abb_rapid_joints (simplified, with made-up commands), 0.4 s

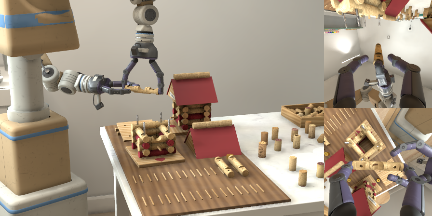R joints 91 0 -116 81 -70 12 51, 352 -110 215, -13 -7 -99, -50 87 0, 113, tips 0 -65 147, 0 64 147. L joints 29 16 -107 75 43 11 -47, 330 -76 209, 50 -87 0, 87 50 0, 46, tips 0 32 146, 0 -31 147. Torso joints 645. Base. Camera -611 -1517 658, 57 77 -29, 80 -60 -1
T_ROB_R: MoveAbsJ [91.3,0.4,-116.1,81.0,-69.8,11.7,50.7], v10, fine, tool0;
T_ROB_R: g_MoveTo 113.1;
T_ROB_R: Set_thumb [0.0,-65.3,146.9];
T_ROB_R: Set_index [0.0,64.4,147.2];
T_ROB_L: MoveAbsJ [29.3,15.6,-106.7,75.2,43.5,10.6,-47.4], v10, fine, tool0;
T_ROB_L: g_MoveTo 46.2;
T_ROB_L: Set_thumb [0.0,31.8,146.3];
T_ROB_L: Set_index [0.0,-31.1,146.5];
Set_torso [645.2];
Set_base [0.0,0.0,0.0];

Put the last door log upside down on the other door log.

T_ROB_R: g_MoveTo 98.3;
T_ROB_R: Set_thumb [0.0,-28.3,147.9];
T_ROB_R: Set_index [0.0,7.0,142.4];
T_ROB_L: g_MoveTo 33.3;
T_ROB_L: Set_thumb [0.0,23.6,146.3];
T_ROB_L: Set_index [0.0,-24.3,146.5];
Set_base [0.0,-0.1,0.0];
